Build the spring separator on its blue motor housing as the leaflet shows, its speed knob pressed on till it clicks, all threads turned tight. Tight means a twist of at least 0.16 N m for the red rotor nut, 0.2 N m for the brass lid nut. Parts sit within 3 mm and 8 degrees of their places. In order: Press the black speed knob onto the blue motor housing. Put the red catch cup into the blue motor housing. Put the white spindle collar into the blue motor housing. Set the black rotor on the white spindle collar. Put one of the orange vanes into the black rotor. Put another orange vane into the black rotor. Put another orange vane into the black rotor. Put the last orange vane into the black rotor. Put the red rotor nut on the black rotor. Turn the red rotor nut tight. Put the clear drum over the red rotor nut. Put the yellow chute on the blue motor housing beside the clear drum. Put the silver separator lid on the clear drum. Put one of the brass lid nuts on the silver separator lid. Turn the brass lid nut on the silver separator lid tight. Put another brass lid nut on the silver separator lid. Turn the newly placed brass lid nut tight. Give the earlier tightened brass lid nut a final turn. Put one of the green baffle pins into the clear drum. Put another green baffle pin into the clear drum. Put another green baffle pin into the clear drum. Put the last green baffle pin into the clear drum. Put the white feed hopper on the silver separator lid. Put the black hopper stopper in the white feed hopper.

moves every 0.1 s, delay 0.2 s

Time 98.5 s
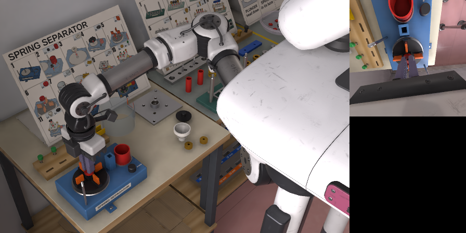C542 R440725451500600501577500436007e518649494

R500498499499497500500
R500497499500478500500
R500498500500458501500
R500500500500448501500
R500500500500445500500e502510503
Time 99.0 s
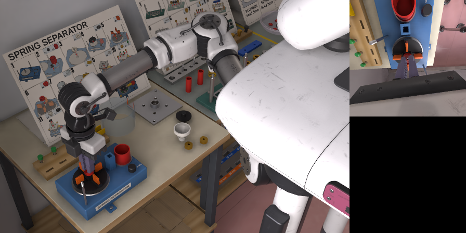C542 R440725451500600500585500447007e518649494

R500500500501445500500
R500500500500445500500
R500500500500445500500
R500500500500445501500
R500501500500445501500
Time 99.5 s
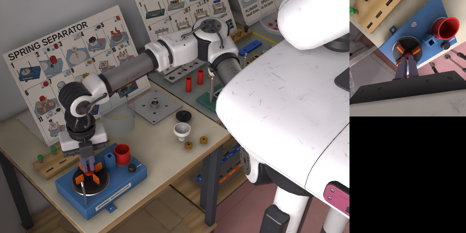C542 R440725451500600500590500543007e518653495

R500501500501445500500
R500500500501446500500
R500500500500446500500
R500500501500445500500
R500500501500445501500e501508501
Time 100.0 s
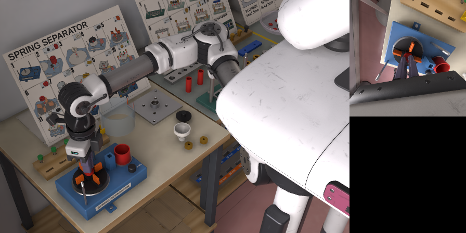C542 R440725451500600500501500600007e518656495

R500500500500445501500
R500501500500445500500
R500500500500445500500
R500500500500445500500
R500500500500445501500
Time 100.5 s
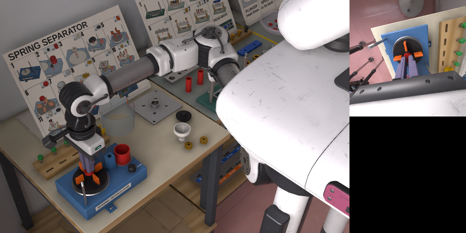C542 R440725451500600500415500553007e519659496

R500501500500446501500
R500501500501446500500
R500500500501445500500
R500500500500445500500
R500500500500445500500
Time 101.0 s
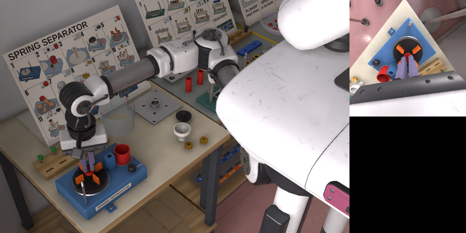C542 R440725451500600500410500456007e519661496

R500500500500445500500e499505500
R500500500500445500500
R500500500500445501500
R500501500501449501500
R500505500501468500500
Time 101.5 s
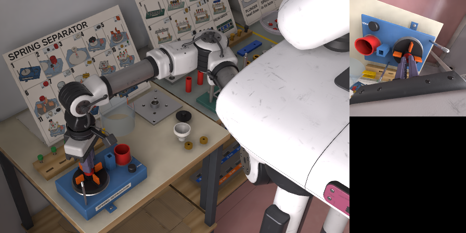C542 R440725451500600499491499400007e519663496

R500509500500492500500
R500507500500521500500
R500507500500543499500
R500507500499554499500e500504500
R500507500499556500500e500506500
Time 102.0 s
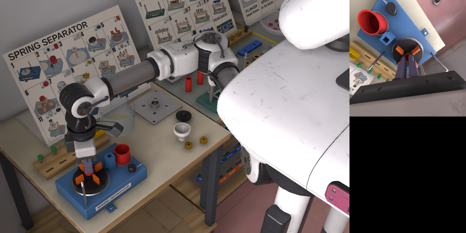C542 R440725451499600500516500401007e519663496

R500507500499556500500
R500507500499556500500
R500507501500556500500
R500507501500556500500
R500507501499556500500
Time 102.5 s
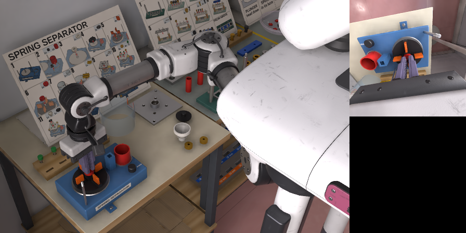C542 R440725451500600500420500440007e518662496

R501507500499556500500e502505501
R501507501499556499500
R501507501499556499500
R501507500500557499500
R501507500500557500500
